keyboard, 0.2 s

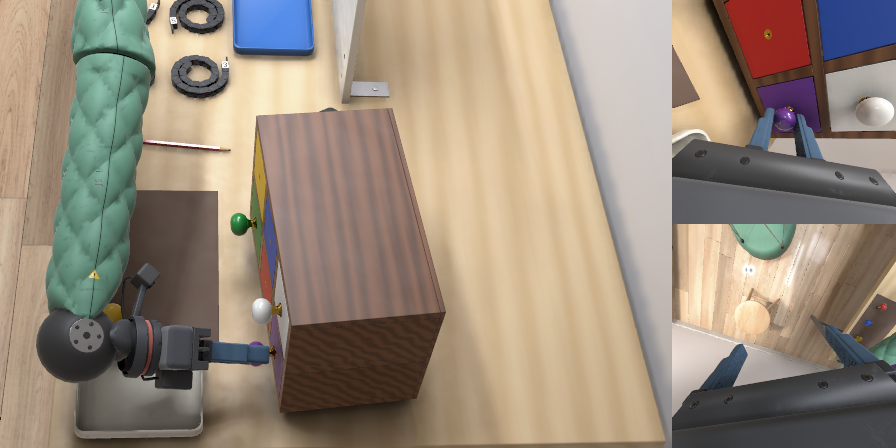R -582 822 759, 0 100 0, 79 0 61, 110. L 20 1150 664, 94 31 16, 35 -84 -42, 28. Camera 1222, 8 80 60, 99 -10 0

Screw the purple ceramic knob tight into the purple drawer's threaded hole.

L> f1 s1 i24 e8 j4 x3
